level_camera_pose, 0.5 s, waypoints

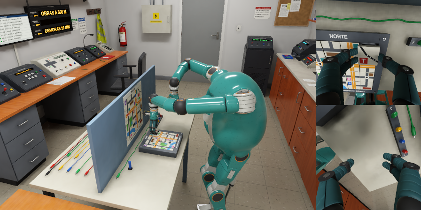R 110 791 1552, 0 100 0, -74 0 68, 68, tips 0 -43 146, 12 42 147, -12 42 146. L -36 846 1381, 0 100 -2, 27 2 96, 44, tips 0 30 145, 12 -30 146, -12 -30 147. Base. Camera 910, -1 43 90, 100 1 0
R527698638500600500426500568068t500500500i500500500m500500500 L491711595500600498527502596044t500500500i500500500m500500500 B500500500

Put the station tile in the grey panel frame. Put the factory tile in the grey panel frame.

R528698638500600500426500568068m500501500 L491715595500600498526502596029t500487497i500511497m500512497
